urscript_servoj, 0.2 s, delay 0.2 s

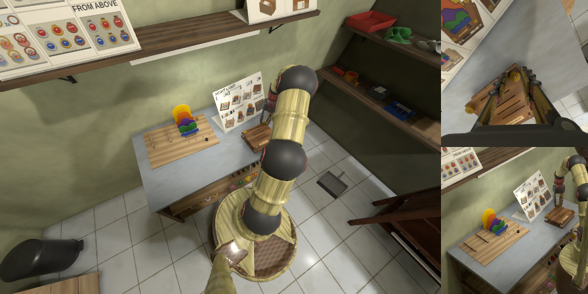R joints 45 31 28 72 0 49 171, 510 -472 81, 0 0 -100, -58 -81 0, 33. Torso joints 196. Base. Camera 38 152 874, 46 -26 -85, -49 -87 0
servoj([0.7778, 0.5375, 0.4835, 1.2624, 0.0011, 0.8504, 2.9876])
rq_move(192)
set_torso([0.196])
set_base([0.000, 0.000, 0.0000])

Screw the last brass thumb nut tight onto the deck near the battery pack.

servoj([0.7792, 0.5291, 0.4813, 1.2664, 0.0025, 0.8563, 2.9894])
rq_move(191)
set_base([0.000, 0.000, -0.0001])
